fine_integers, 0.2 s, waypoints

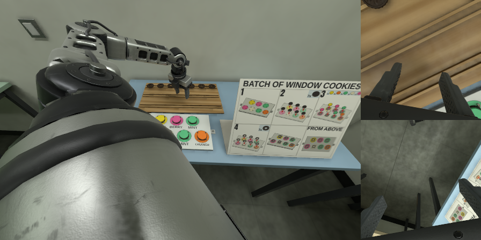R 305 -152 400, 0 0 -100, 0 100 0, 110. L 390 520 66, 18 5 -98, 29 -96 1, 58. Base. Head 57 50. Camera 82 65 500, 35 54 -77, 84 -54 0
30517,-15249,40030,2,31411,6,11000,38977,52017,6594,-30747,-4520,-2895,5753,0,0,0,9955,8721

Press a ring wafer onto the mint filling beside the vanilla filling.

30568,-15320,40067,2,31417,1,11000,43330,58729,6594,-29328,-8995,-2808,5752,0,-1,-1,9941,8716
